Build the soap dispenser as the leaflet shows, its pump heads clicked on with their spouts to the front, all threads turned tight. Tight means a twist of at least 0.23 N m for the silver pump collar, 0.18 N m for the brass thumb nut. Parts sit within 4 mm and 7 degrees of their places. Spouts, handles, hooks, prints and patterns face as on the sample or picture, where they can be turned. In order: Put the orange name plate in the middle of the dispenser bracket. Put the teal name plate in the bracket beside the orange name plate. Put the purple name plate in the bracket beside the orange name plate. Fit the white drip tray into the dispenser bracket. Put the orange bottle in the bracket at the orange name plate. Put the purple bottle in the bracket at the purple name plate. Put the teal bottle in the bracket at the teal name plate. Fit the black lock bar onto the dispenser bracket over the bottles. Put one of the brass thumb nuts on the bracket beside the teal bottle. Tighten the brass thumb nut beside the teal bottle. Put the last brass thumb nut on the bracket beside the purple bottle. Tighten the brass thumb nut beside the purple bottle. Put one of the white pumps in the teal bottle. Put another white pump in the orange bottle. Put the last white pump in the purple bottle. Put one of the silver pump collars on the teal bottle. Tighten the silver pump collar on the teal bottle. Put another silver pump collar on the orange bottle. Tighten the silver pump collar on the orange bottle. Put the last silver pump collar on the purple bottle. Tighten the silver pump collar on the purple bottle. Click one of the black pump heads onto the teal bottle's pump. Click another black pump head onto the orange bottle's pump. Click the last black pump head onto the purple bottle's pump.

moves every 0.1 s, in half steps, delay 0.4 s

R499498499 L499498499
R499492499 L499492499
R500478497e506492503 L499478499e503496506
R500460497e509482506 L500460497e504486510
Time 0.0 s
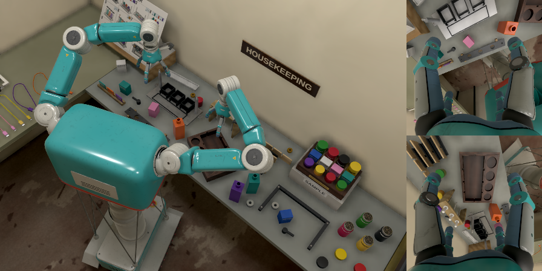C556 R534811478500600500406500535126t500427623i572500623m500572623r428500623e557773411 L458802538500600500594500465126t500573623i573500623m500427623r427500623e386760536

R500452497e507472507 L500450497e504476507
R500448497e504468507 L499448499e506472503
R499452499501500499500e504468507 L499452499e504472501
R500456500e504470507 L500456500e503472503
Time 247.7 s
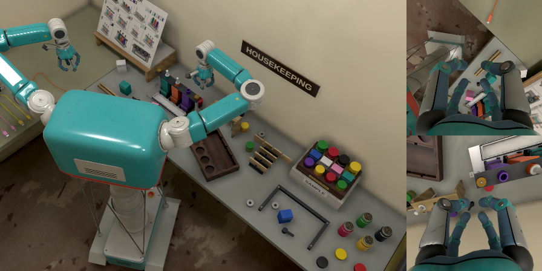C556 R519829540500600502522499598025t500481623i519500623m500519623r481500623e563777477 L360820558501600499434501575035t500524623i524500623m500476623r476500623e297762521

R576522445499518498500
R554546462500512500500
R530550480
R511538492
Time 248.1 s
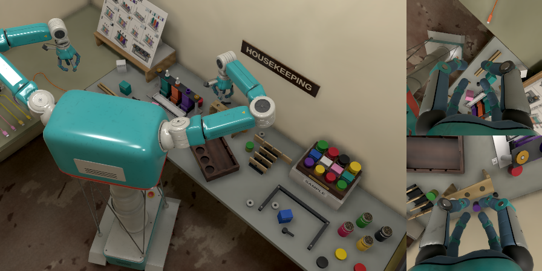C556 R544829523500600501540499592025t500481623i519500623m500519623r481500623e567773453 L360820558501600499434501575035t500524623i524500623m500476623r476500623e297762521

R500520497
hold
hold
hold
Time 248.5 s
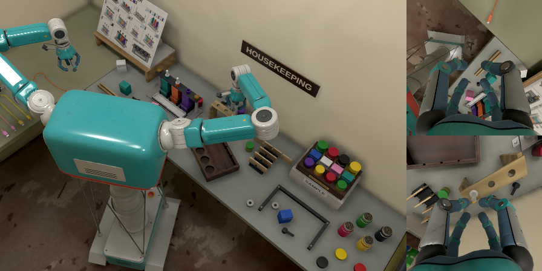C556 R551838517500600500544500590025t500481623i519500623m500519623r481500623e567773447 L360820558501600499434501575035t500524623i524500623m500476623r476500623e297762521

R500514500
R500532503
R500538503500502500500
R502532499
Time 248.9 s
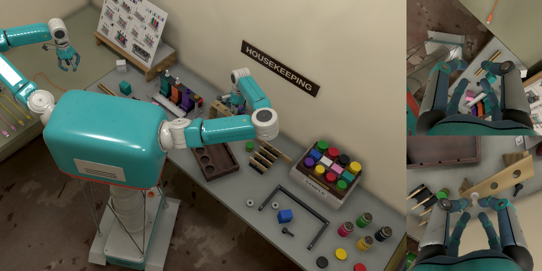C556 R551840517500600501544499590025t500481623i519500623m500519623r481500623e567773447 L360820558501600499434501575035t500524623i524500623m500476623r476500623e297762521

R499518498500500500500
R499504498
hold
Rt500504500i496500500m500495500r504500500
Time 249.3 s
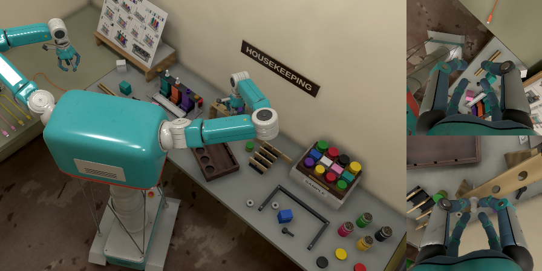C556 R551849517500600500545500589025t500481623i519500623m500519623r481500623e567775449 L360820558501600499434501575035t500524623i524500623m500476623r476500623e297762521

R502498499t500505500i495500500m500494500r505500500
Rt500505500r505500500
Rt500505500i495500500m500494500r506500500
R499498498t500505500i495500500m500494500r506500500
Rt500505500i495500500m500494500r506500500
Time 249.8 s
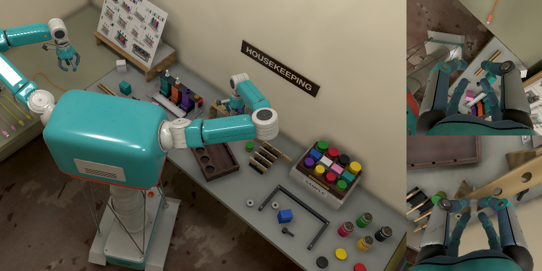C556 R551849517500600500545500589022t500482623i518500623m500517624r482500623e567776449 L360820558501600499434501575035t500524623i524500623m500476623r476500623e297762521

Rt500505500i495500500m500493499r506500499
Rt500500499i495500500m500498499r501500500
Rt500509495i487500493m500485491r514500492
Rt500518488i476500482m500473480r526500481
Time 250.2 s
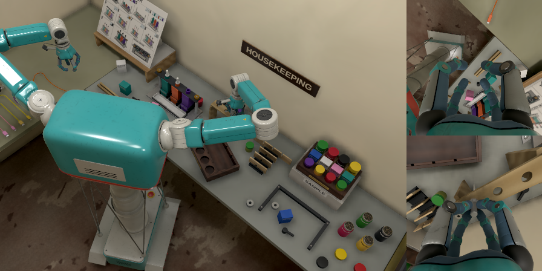C556 R551849517500600500545500589010t500488623i513500623m500511624r488500624e567776449 L360820558501600499434501575035t500524623i524500623m500476623r476500623e297762521

Rt500521485i472500477m500470476r530500476
Rt500517489i477500483m500475482r525500482
Ri478500485
Rt500516490r524500483
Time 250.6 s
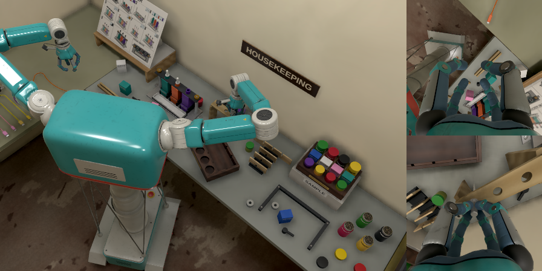C556 R551849517500600500545500589006t500490623i510500623m500509623r491500623e567776449 L360820558501600499434501575035t500524623i524500623m500476623r476500623e297762521

hold
R500496500
R499484498
R499468498
R500450497
R500432497
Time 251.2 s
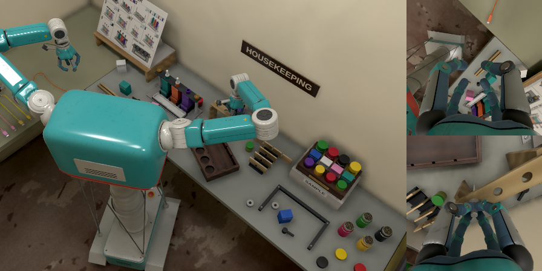C556 R551849517500600500545500589005t500490623i509500623m500509623r491500623e567776449 L360820558501600499434501575035t500524623i524500623m500476623r476500623e297762521

R500408497
R500392500
R500382500
R496384501500498500500t500518488i475500481m500472480r527500480
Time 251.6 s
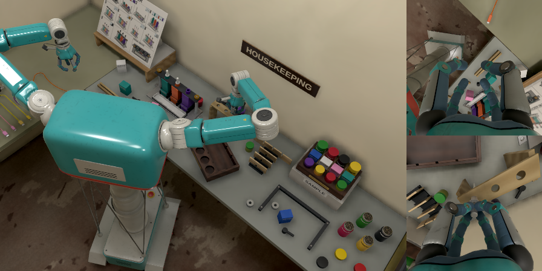C556 R551841517500600500545500589005t500490623i509500623m500509623r491500623e567773447 L360820558501600499434501575035t500524623i524500623m500476623r476500623e297762521

R474396515500492500500t500519487i474500480m500471478r528500479e495484534
R447416532499486498500t500520486i472500478m500470476r529500477e497492562
R423448550499480498500t500521485i471500477m500469475r531500475e493500588
R408482561500476500500
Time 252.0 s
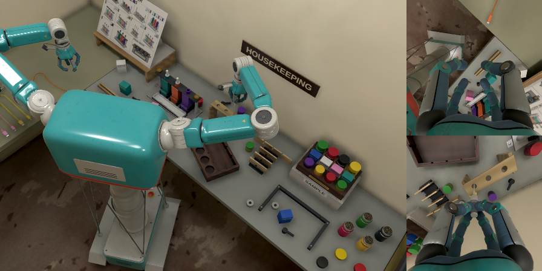C556 R551817518500600501545499589005t500490623i509500623m500509623r491500623e566769447 L360820558501600499434501575035t500524623i524500623m500476623r476500623e297762521

R404494565500472500500
R401494564500472500500
R401494564500474500500
R402494563501474502500e451488592
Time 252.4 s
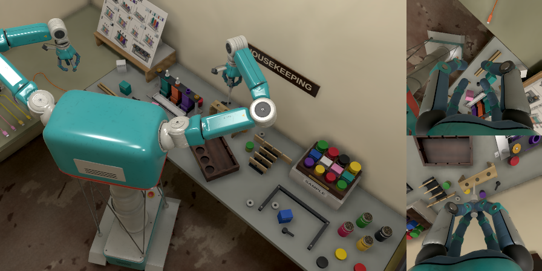C556 R535802528500600500531500595005t500491622i509500622m500509623r491500623e564768464 L360821558501600499434501575035t500524623i524500623m500476623r476500623e297762521

R402498563501472502500e444482585
R406506561501472502500e440490580
R428530547500480500500
R454550529500488500500
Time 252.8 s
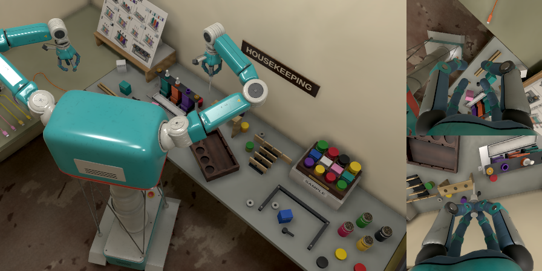C556 R516802541500600500513500599005t500491622i509500622m500509623r491500623e555768487 L360820558501600499434501575035t500524623i524500623m500476623r476500623e297762521

R477548512
R494534502
R499518498
hold
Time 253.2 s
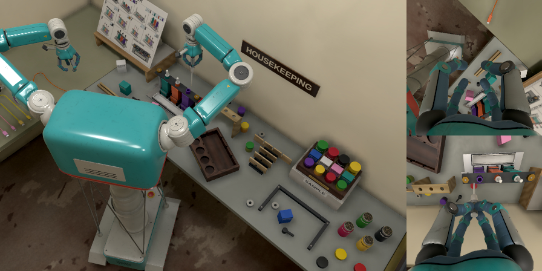C556 R497808554500600499494501600005t500491622i509500622m500509623r491500623e545769501 L360821558501600499434501575035t500524623i524500623m500476623r476500623e297762521

hold
hold
R499506496504500499500
R499518496508500497500
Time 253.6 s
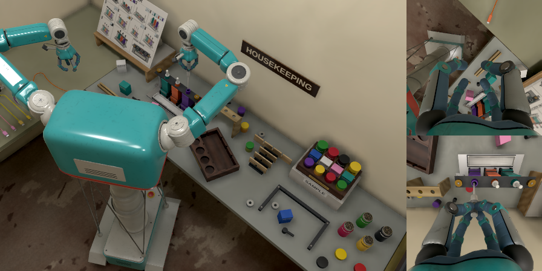C556 R496813554500600500494500600005t500491622i509500622m500509623r491500623e545771502 L360820558501600499434501575035t500524623i524500623m500476623r476500623e297762521

R500526497
R500530497
R500544497
R500558500
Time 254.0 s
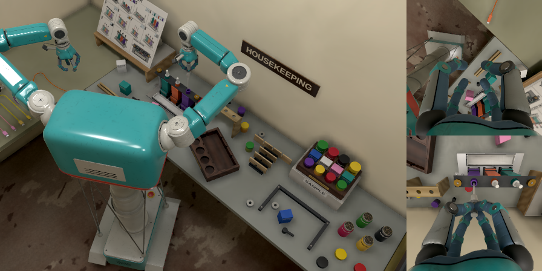C556 R496816554501600503494498600005t500491622i509500622m500509623r491500623e546772501 L360820558501600499434501575035t500524623i524500623m500476623r476500623e297762521

R499566498
R499566498
R499552498501500502500
R500536497
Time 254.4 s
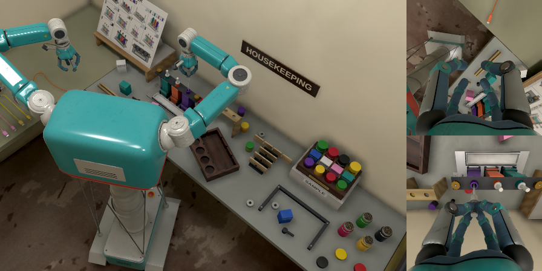C556 R496826554501600503494497600005t500491622i509500622m500509623r491500623e547777502 L360820558501600499434501575035t500524623i524500623m500476623r476500623e297762521

R500516497
hold
hold
hold
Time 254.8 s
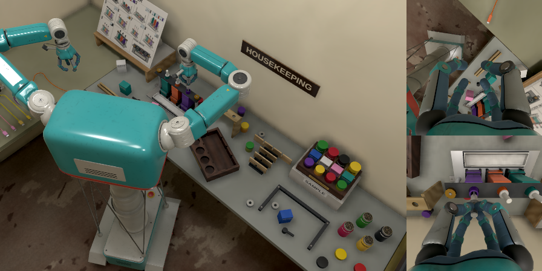C556 R496839554501600503494497600005t500491622i509500622m500509623r491500623e548783502 L360820558501600499434501575035t500524623i524500623m500476623r476500623e297762521

R500500500
R500506500i471500476m499469475
R500510497m499469475
R500508497m499469475e498498501
R500508497m499469475
R500508500499500498500m499469475
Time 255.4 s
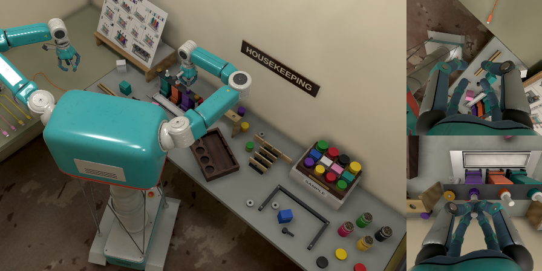C556 R496839554501600503494497600005t500491622i509500622m500509623r491500623e548784502 L360820558501600499434501575035t500524623i524500623m500476623r476500623e297762521

R500510500m499469475
R500508500m499469475
R499508498m499469475
R499508498m499469475
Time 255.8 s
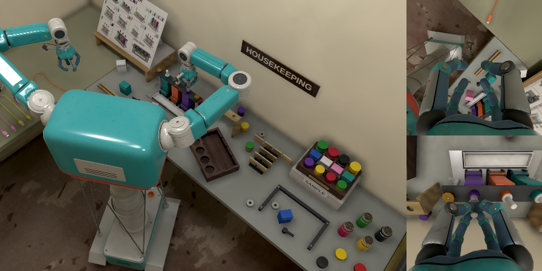C556 R496842554501600503494497600005t500491622i509500622m500509623r491500623e548785502 L360820558501600499434501575035t500524623i524500623m500476623r476500623e297762521

R500508497m498469475
R500508497m498469475
R499508498m498469475
R499506498m498469475
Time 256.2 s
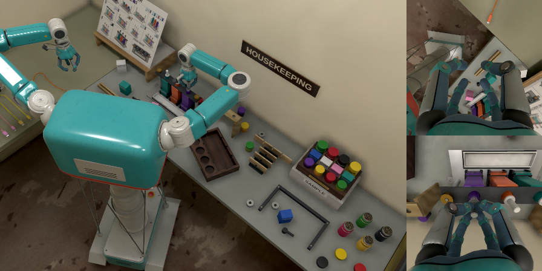C556 R496845554501600503494497600005t500491622i509500622m500509623r491500623e548786503 L360820558501600499434501575035t500524623i524500623m500476623r476500623e297762521

Rt499521485i470500475m498468474r532500474
Rt499522485m498468473r532500473
Rt499522485m498468473
R500498500t499522485m498468473
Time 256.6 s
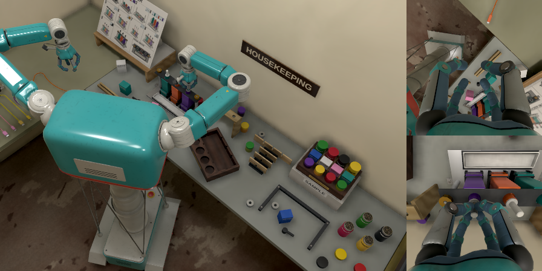C556 R496847554501600503494497600005t500491622i509500622m500509623r491500623e548787503 L360820558501600499434501575035t500524623i524500623m500476623r476500623e297762521

Rt499522485m498468474
Rt499522485m498468474
R500498497t499522485m498468474
Rt499522485m498468474
Rt500512493i483500489m499482489r518500489
Rt500500499i499500500m500499500r501500500
Rt500499500i501500500m500501500r499500500
Rt500498500i502500500m500502500r498500500
Rt500497500i503500499m500503499r497500499
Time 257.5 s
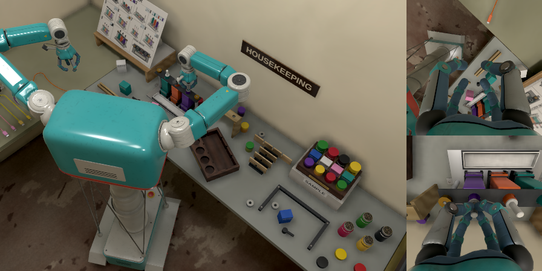C556 R496847554501600503494497600009t500489623i511500623m500511624r489500624e548787503 L360820558501600499434501575035t500524623i524500623m500476623r476500623e297762521

Rt500495499i504500499m500506499r495500499
Rt500495500i505500500r495500499
Rt500498500i503500501m500504500r496500500
R499488498
R499474498
R502456496
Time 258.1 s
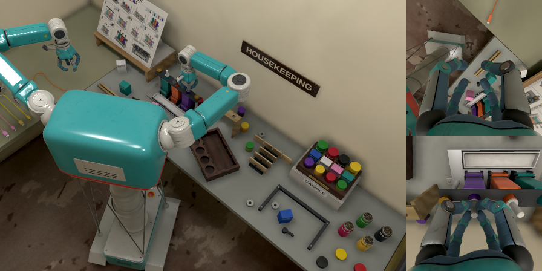C556 R496847554501600503494497600017t500484622i514500622m500515623r486500622e548787503 L360820558501600499434501575035t500524623i524500623m500476623r476500623e297762521

R508438494
R532438483500498500500
R570460467497494500500
R598488454496492498500t500491500i509500500m500509500r491500500
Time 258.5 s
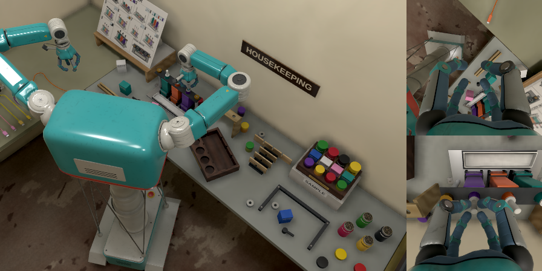C556 R496842554501600503494497600019t500484623i516500623m500516623r484500623e548785502 L360820558501600499434501575035t500524623i524500623m500476623r476500623e297762521

R609508448494490499500t500490500i510500500m500510500
R607518450494490499500
R607522450494492499500e538492414
R612524449494492499500e531488414
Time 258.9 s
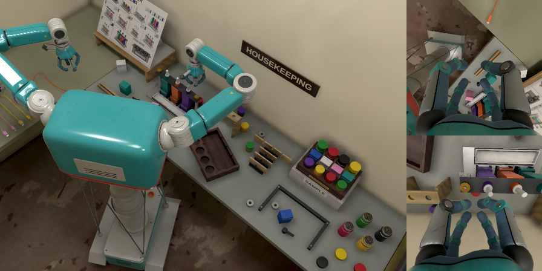C556 R510834548502600501490499599021t500483623i517500623m500517623r482500623e556780491 L360820558501600499434501575035t500524623i524500623m500476623r476500623e297762521

R610524450496490498500
R610524450496490498500
R610522450496492501500
R608522451496492501500t500500501r499500501
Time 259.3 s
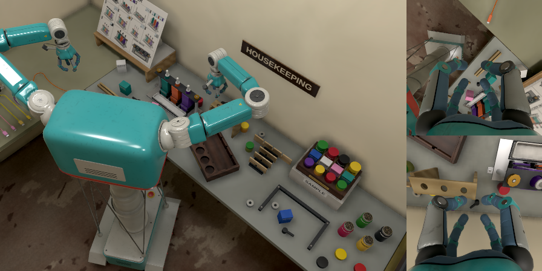C556 R535839536502600497483503599038t500474623i526500623m500526623r475500623e564779472 L360820558501600499434501575035t500524623i524500623m500476623r476500623e297762521

R608522451494490499500
R607528452494490499500
R602540453494490499500
R590556460497492500500
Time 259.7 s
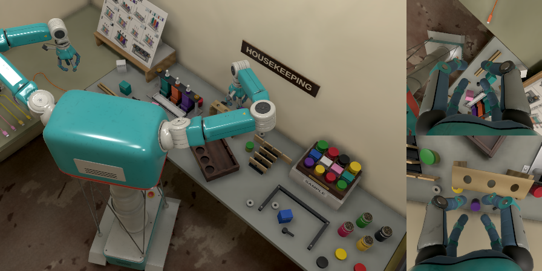C556 R563845524503600494475507597039t500474623i526500623m500526623r474500623e567778457 L360820558501600499434501575035t500524623i524500623m500476623r476500623e297762521

R567568470499494498500
R546576478499496498500
R528582487
R514572495e502526519
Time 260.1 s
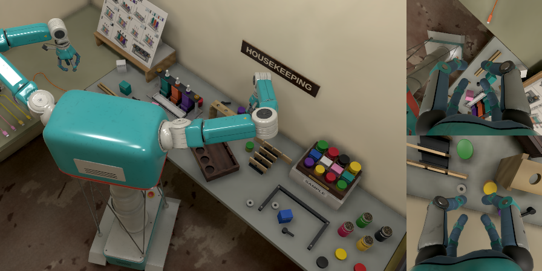C556 R582854515503600491470510595039t500474624i526500623m500526623r474500624e568779451 L360820558501600499434501575035t500524623i524500623m500476623r476500623e297762521

R504552499
R500528500
hold
hold
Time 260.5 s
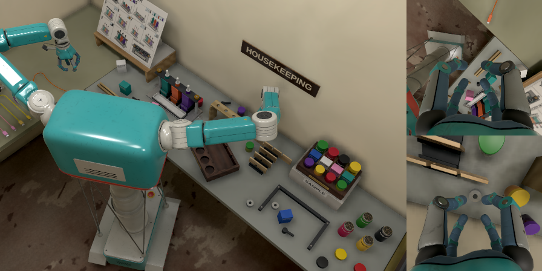C556 R590871511504599490468511594039t500474624i526500623m500526623r474500624e569785454 L360820558501600499434501575035t500524623i524500623m500476623r476500623e297762521

R500498500
R500498500
R500508500
R499524498
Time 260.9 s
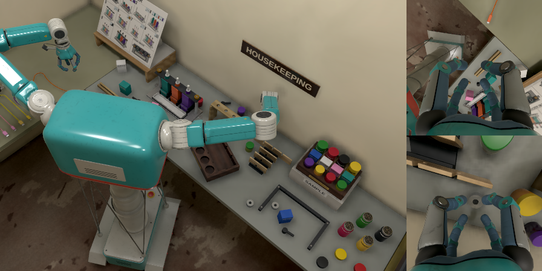C556 R590875511504599490468511594039t500474624i526500623m500526623r474500624e569787455 L360820558501600499434501575035t500524623i524500623m500476623r476500623e297762521

R499534498
R500536500
R500526500
R500512500
hold
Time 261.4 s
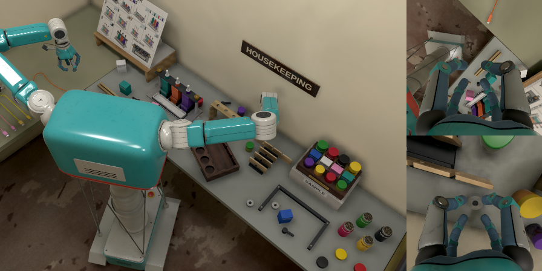C556 R590880511504599490468511594039t500474624i526500623m500526623r474500624e569790457 L360820558501600499434501575035t500524623i524500623m500476623r476500623e297762521

hold
Rt500506500i495500500m500495500r506500500
hold
Rt500506499i495500500r506500499
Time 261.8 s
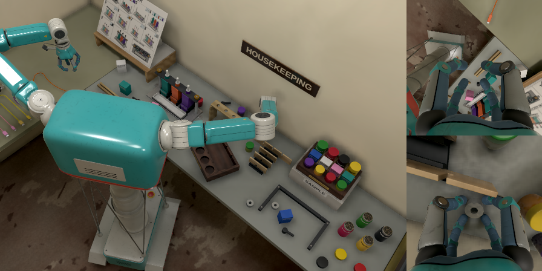C556 R590884511504599490468511594039t500474624i526500623m500526623r474500624e569792458 L360820558501600499434501575035t500524623i524500623m500476623r476500623e297762521

Rt500506500i495500500m500495500r506500500
Rt500501500i495500500m500499500r506500500
Rt500503498i495500498m500496498r505500498
Rt500508496i488500494m500488495r512500494
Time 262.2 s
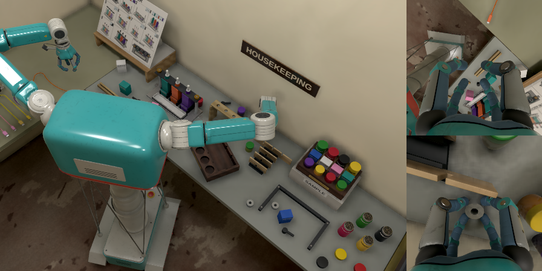C556 R590884511504599490468511594029t500480623i522500623m500522623r479500623e569792458 L360820558501600499434501575035t500524623i524500623m500476623r476500623e297762521

Rt500514493i481500490m500481491r518500490
Rt500514493i480500489m500480490r520500489
Ri481500490
Rr519500490
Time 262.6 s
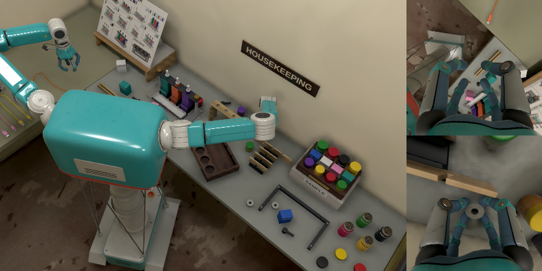C556 R590884512504599490468511594027t500481623i520500623m500521623r481500623e569792458 L360820558501600499434501575035t500524623i524500623m500476623r476500623e297762521

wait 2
R500484500
R500466500
R499444498
R499426498
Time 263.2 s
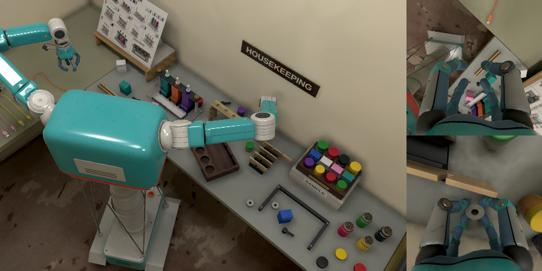C556 R590884511504599490468511594025t500482623i520500623m500521623r481500623e569792458 L360820558501600499434501575035t500524623i524500623m500476623r476500623e297762521

R490406503
R477394510500496500500
R457398520500474503500
R437414532500448507500
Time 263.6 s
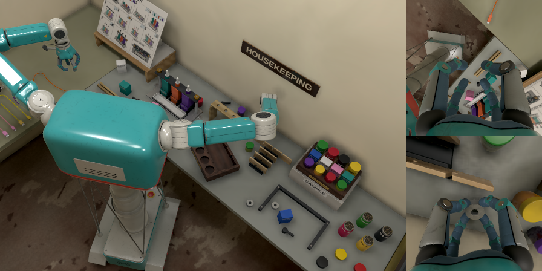C556 R589875512504599490468511594025t500482623i520500623m500521623r481500623e569786455 L360820558501600499434501575035t500524623i524500623m500476623r476500623e297762521

R418434544502428509500
R404454549502420509500e496490528
R397466552500416507500
R396470555502418506500
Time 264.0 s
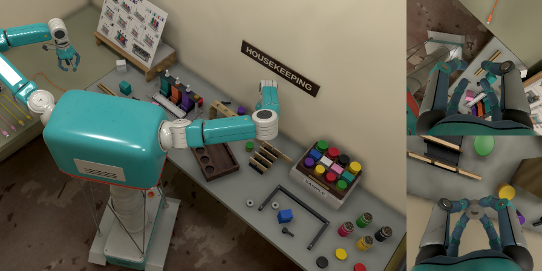C556 R582854515504600491455510589025t500482623i520500623m500521623r481500623e568779452 L360820558501600499434501575035t500524623i524500623m500476623r476500623e297762521

R395474556502420506500
R395474556502420506500
R396474555504420505500
R396474555504420505500
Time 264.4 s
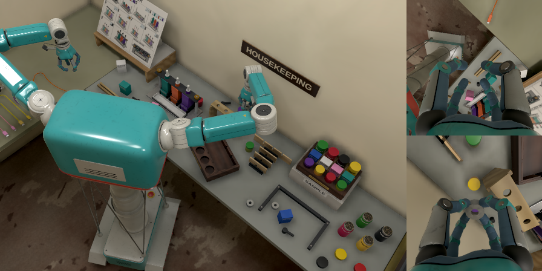C556 R561844527503600494412505547025t500482623i520500623m500521623r481500623e567778461 L360820558501600499434501575035t500524623i524500623m500476623r476500623e297762521

R396472555504420505500
R395472556505420504500e463502580
R395474556505420504500e456500581
R396474555504420502500e448504581
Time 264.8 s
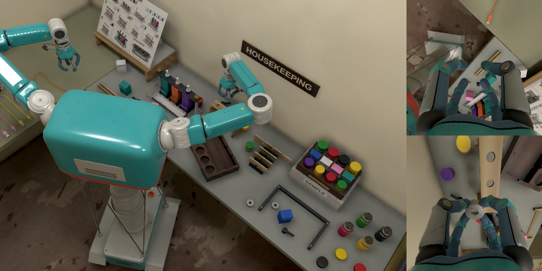C556 R538839540502600497401501486025t500482623i520500623m500521623r481500623e563782477 L360820558501600499434501575035t500524623i524500623m500476623r476500623e297762521

R395474554506420501500e442502579
R396472555506420501500e432498579
R396472555507420500500e427496572
R394474555507420500500e419494568
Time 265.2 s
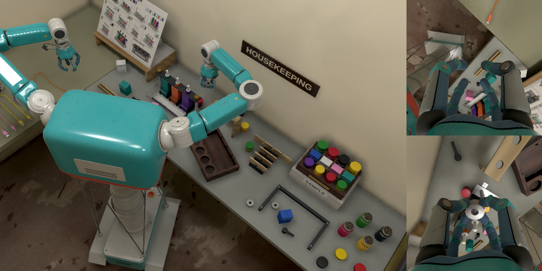C556 R514834553499600501427500431025t500482623i520500623m500521623r481500623e553782495 L360820558501600499434501575035t500524623i524500623m500476623r476500623e297762521

R394478555506418498500e411496564
R402484553506422498500e414494552
R423510540506440498500e430510540
R449538526504462499500e456526525
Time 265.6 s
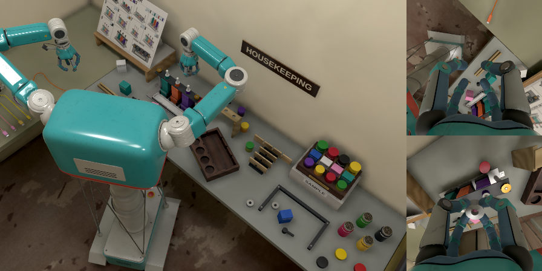C556 R491829566498600504480504402025t500482623i520500623m500521623r481500623e537781512 L360821558501600499434501575035t500524623i524500623m500476623r476500623e297762522

R474546512503480500500e480524513
R492536503
R500516500
hold
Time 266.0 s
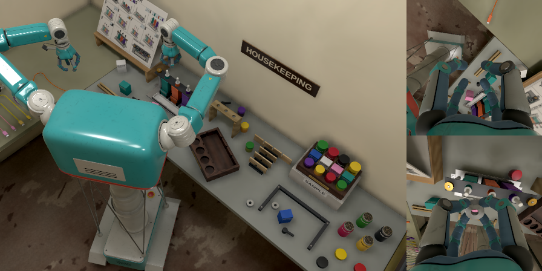C556 R470830577497600507533507406025t500482623i520500623m500521623r481500623e521783521 L360820558501600499434501575035t500524623i524500623m500476623r476500623e297761522

R500498497
hold
R499498498
R499504498
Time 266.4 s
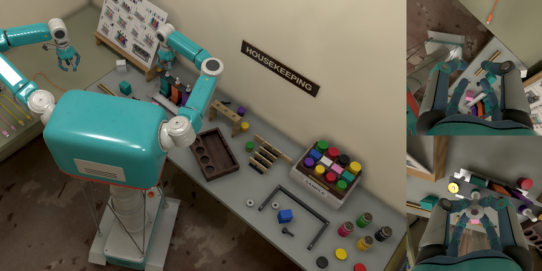C556 R469836578497600507536508407025t500482623i520500623m500521623r481500623e520786521 L360820558501600499434501575035t500524623i524500623m500476623r476500623e297762521

R499512498
R500514500
R497512500
R497506500
hold
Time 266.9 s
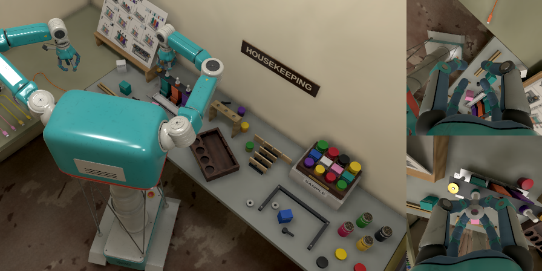C556 R469837578497600507536508407025t500482623i520500623m500521623r481500623e520787521 L360820558501600499434501575035t500524623i524500623m500476623r476500623e297762521

hold
R500498497
R500502497
R502506499
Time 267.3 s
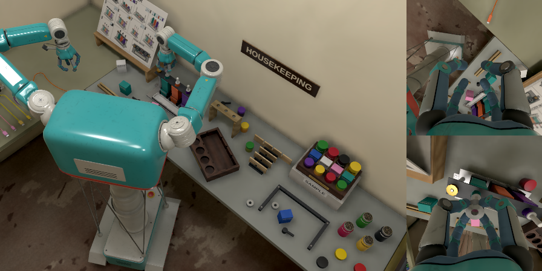C556 R469840578497600507536508407025t500482623i520500623m500521623r481500623e520788522 L360820558501600499434501575035t500524623i524500623m500476623r476500623e297762521

R502508499
R499508498
R499508498
R500508497
R500508497
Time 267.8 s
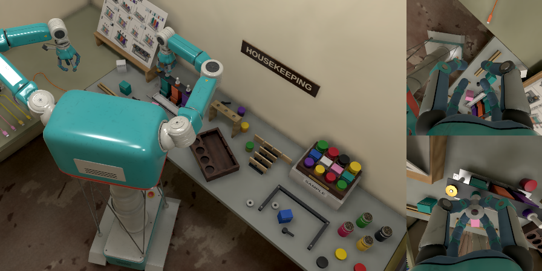C556 R469841578497600507536508407025t500482623i520500623m500521623r481500623e520789522 L360820558501600499434501575035t500524623i524500623m500476623r476500623e297762521

R499508498
R499508498
R500508497
R500508497
